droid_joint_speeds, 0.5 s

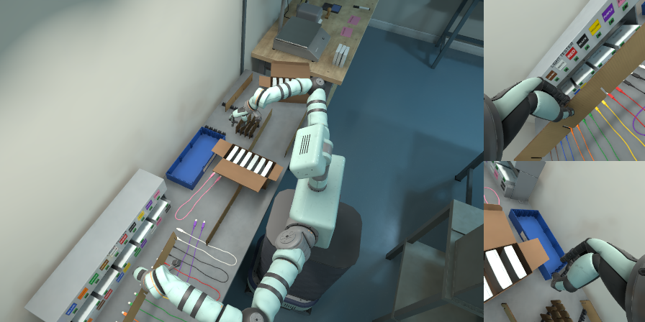R joints 68 100 -43 127 108 -77 64, 448 -297 242, 0 0 -100, 98 17 0, 22, tips 15 22 99, 15 66 108, 4 47 92. L joints 63 101 -47 91 120 -69 23, 516 483 243, 0 0 -100, -99 10 0, 0, tips 13 -33 104, 20 -45 106, 5 -44 106. Torso joints 237. Base. Camera 156 661 1348, 15 -56 -81, -95 -31 3

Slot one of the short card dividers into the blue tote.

[0.00, 0.00, 0.00, 0.00, 0.00, 0.00, 0.00, 0.00, -0.001, -0.014, -0.005, 0.007, 0.006, -0.001, 0.003, 0.028, 0.001, 0.00, 0.00, 0.00, 0.00, 0.00, 0.00, 0.00, 1.00, 0.000, 0.000, 0.000, 0.000, 0.000, 0.000, 0.000, 0.000, 0.000, 0.000, 0.000, 0.000, 0.000]
